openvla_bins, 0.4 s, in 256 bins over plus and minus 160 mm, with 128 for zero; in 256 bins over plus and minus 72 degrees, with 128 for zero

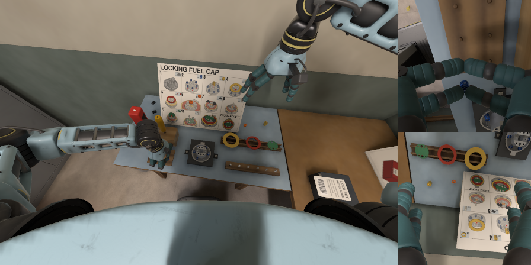R 204 -119 412, 0 50 87, -100 0 0, 112, tips 19 -66 131, 19 66 131, -19 66 131, -19 -66 131. L -158 113 611, 0 50 87, 29 -83 47, 0, tips 19 6 109, 19 -7 109, -19 -8 109, -19 9 110. Base. Head 0 60. Camera 635, 0 -50 -87

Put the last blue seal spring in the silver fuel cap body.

128 128 128 128 128 128 255 128 128 128 128 128 128 128 128 128 128 128 128 161 130 126 128 164 191 0 128 128 128 128 128 128 128 128 128 128 128 128 128 128 128 128 128
